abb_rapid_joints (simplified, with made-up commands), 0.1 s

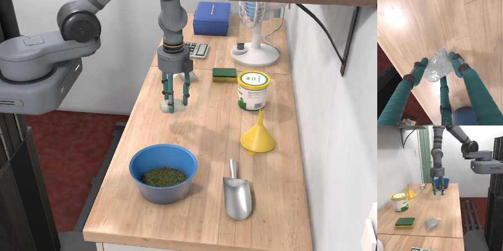R joints -34 6 39 134 -2 9 92, 433 214 75, 0 0 -100, 92 39 0, 57. Torso joints 887. Camera 622 -1027 881, -9 81 -58, 99 11 0
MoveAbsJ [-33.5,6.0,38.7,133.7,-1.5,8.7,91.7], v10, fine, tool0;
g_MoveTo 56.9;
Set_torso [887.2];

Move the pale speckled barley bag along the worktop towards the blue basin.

MoveAbsJ [-35.1,12.6,37.8,140.1,-8.9,2.6,105.1], v300, fine, tool0;
g_MoveTo 55.6;
